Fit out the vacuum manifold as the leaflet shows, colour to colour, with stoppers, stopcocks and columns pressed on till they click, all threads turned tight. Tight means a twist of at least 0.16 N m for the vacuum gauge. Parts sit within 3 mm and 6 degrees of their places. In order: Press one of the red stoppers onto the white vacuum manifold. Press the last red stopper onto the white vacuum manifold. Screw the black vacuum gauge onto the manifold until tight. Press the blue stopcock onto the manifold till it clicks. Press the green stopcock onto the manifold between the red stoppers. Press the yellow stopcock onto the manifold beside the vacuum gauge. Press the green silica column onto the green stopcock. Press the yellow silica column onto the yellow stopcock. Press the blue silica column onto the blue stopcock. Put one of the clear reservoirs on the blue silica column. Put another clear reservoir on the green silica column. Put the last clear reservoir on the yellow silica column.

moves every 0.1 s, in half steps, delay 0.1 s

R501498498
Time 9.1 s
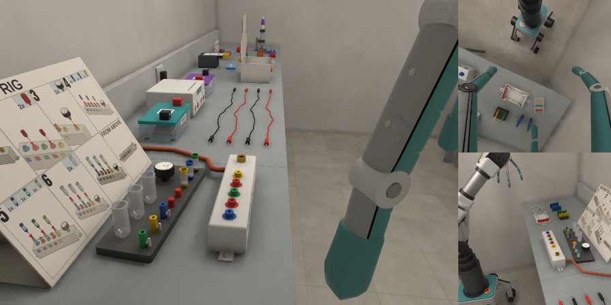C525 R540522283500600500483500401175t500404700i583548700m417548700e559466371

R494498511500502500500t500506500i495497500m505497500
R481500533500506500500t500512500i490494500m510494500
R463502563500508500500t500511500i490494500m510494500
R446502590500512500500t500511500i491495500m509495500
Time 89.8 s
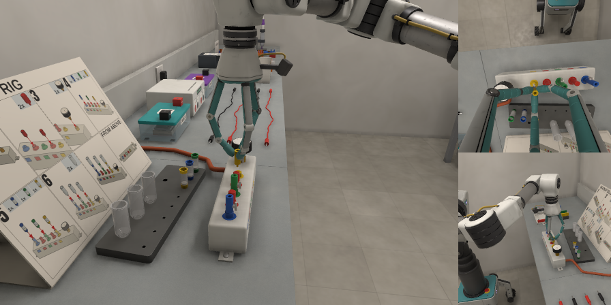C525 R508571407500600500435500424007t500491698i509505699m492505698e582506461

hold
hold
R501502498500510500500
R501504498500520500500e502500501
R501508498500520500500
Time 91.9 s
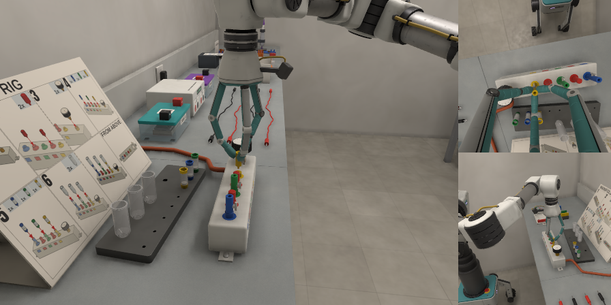C525 R509571407500600500428500431007t500490698i509505699m492505698e583506461

R500512497
R501510498
hold
hold
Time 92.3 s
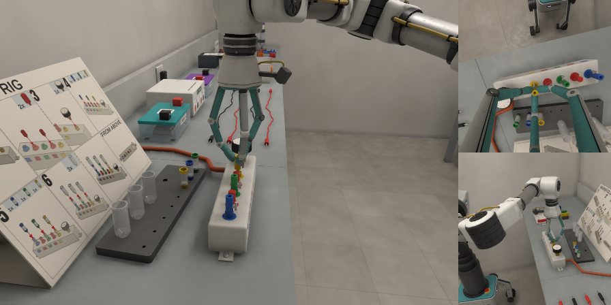C525 R508573407500600500425500434007t500490698i509505699m492505698e583507461

hold
R503502500500494500500t501513496i477487489m519491492
R504506501500490500500t501517494i473485486m523489489
R504512501500490500500i472485486m524489489
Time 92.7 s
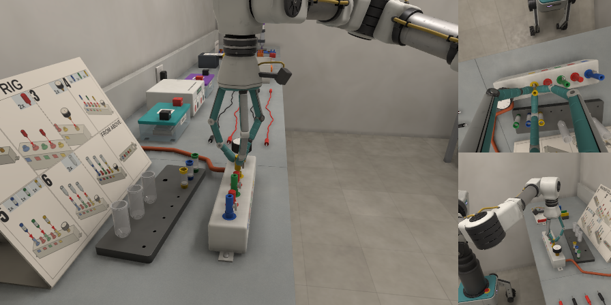C525 R508574407500600500425500434007t500491698i509505699m492505698e583507461

R503514500t501517493i472484485
R501516498t501517493
R501520498e503504502
R501526498e500504500
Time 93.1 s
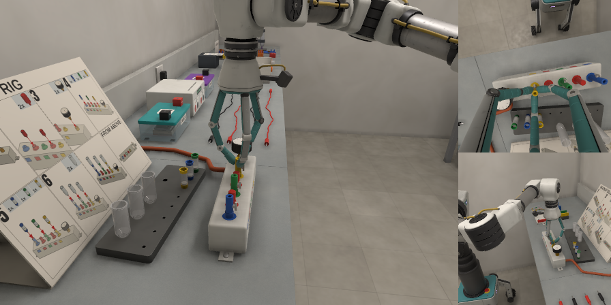C525 R509575407500600499428500430006t500491698i509505698m492505698e583508462

R501530498e499510502
R501536498t500518492i474485488m524486488
R501538498501500498500
R501526498
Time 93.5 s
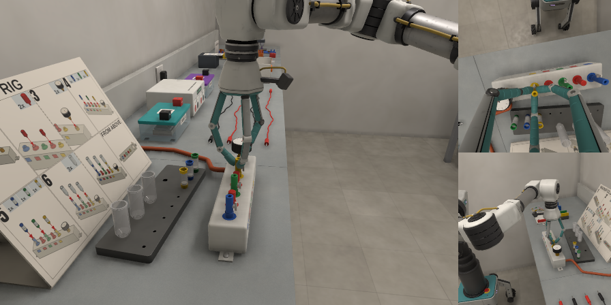C525 R508576407499600500428499430006t500491697i509504697m492504697e583508462

R503512500
R503506500
R503506500
hold
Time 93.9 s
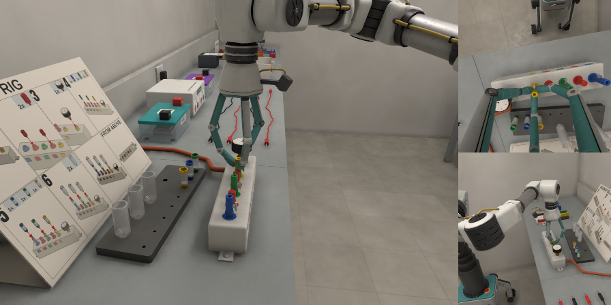C525 R508577407499600500428499430006t500490697i510504698m492504697e583508462

hold
Rt500514496i480490492m518490493
R503506500t500505499i493496498m506497498
R501504498t500499500i501500500m499500500
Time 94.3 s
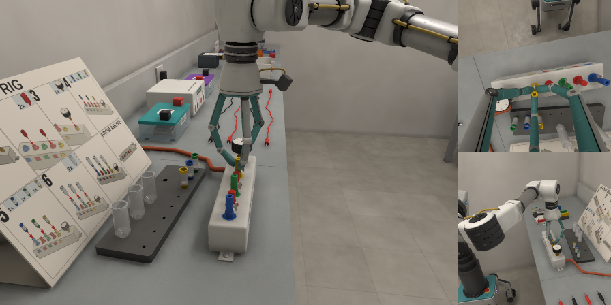C525 R508576407499600500428499430007t500490697i510504698m491504697e583508462

R501498498i501500500m499500500
R500476500500496500500t500498500i501501500m499500500
R496448502500490500500t500498500i501501500m499501500
R484434513500484500500t500497500i501501500m498501500
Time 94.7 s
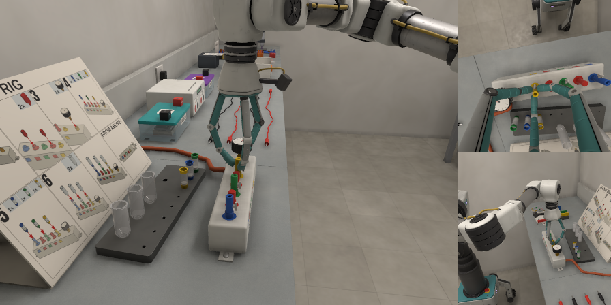C525 R508576408500600500429500430012t500488697i513505699m490505698e583508462

R468440528500482500500t500499500i501501499
R442464551500480500500t500498500i502502499m497502500e481490485
R420488572500480500500t500497501i503503500m497503501e468502479
R404514585502478501500t500496501i503502501m496503501e460512476
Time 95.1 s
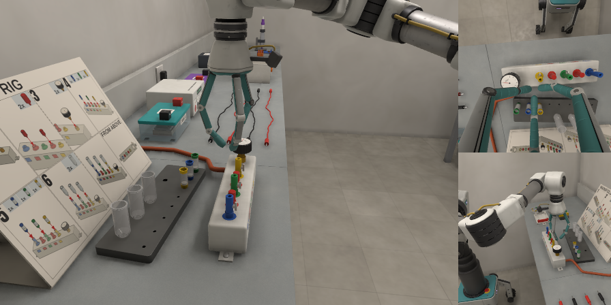C525 R502567413500600499436500423018t500485697i515507698m487507698e582505460

R402534588502480501500t500496501i502502501m497502501e454522474
R415540578502480501500t500497501i501501501m498501501
R433538562502484501500
R457524538502488501500
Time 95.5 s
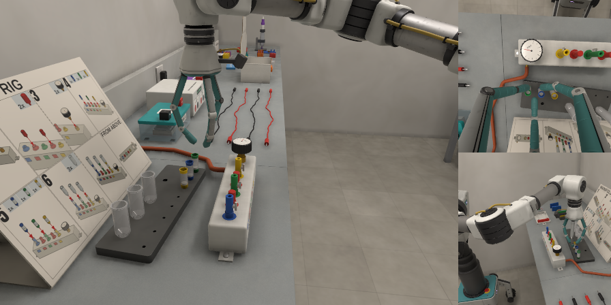C525 R486573428501600499446500416026t500480699i517510699m483510699e574508455

hold
hold
hold
hold
hold
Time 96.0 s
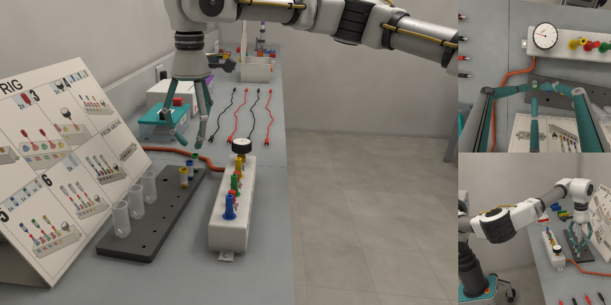C525 R483575430500600500449500414026t500480699i517510699m483510699e572509454

R504514498
R504530498
R504544498
R501544498
R501536498
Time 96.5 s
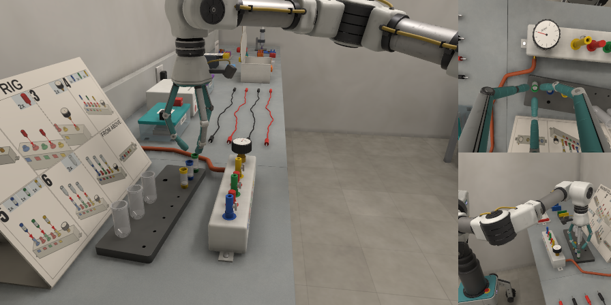C525 R483579430500600500449500414026t500480699i517510699m483510699e573511455

R502526497
R502514497
R502506497
hold
